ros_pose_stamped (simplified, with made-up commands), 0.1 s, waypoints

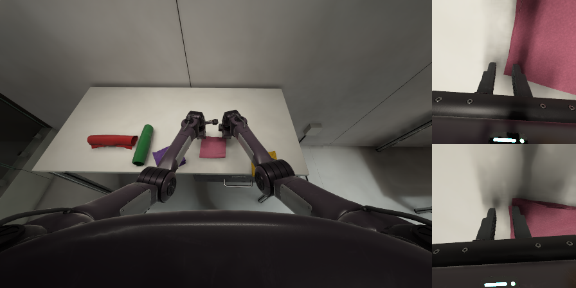R 648 -47 907, 23 13 -96, -97 -2 -24, 25. L 644 72 908, 24 -11 -96, -97 -3 -24, 25. Base. Head 0 58. Camera 127 0 1640, 52 0 -85, 0 -100 0
right_pose: {position: {x: 0.6478, y: -0.0468, z: 0.9068}, orientation: {x: -0.714, y: 0.687, z: -0.039, w: 0.127}}
right_gripper: {position: 0.0246}
left_pose: {position: {x: 0.6441, y: 0.0722, z: 0.9082}, orientation: {x: -0.706, y: 0.696, z: -0.126, w: 0.045}}
left_gripper: {position: 0.0247}
base: {forward: 0.0000, left: 0.0000, turn_left: 0.000}
head: {pan: 0.000, tilt: 1.013}

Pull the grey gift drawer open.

right_pose: {position: {x: 0.6491, y: -0.0467, z: 0.9072}, orientation: {x: -0.714, y: 0.687, z: -0.039, w: 0.127}}
left_pose: {position: {x: 0.6450, y: 0.0724, z: 0.9089}, orientation: {x: -0.706, y: 0.695, z: -0.124, w: 0.044}}
base: {forward: 0.0000, left: -0.0001, turn_left: 0.000}
head: {pan: 0.000, tilt: 0.997}
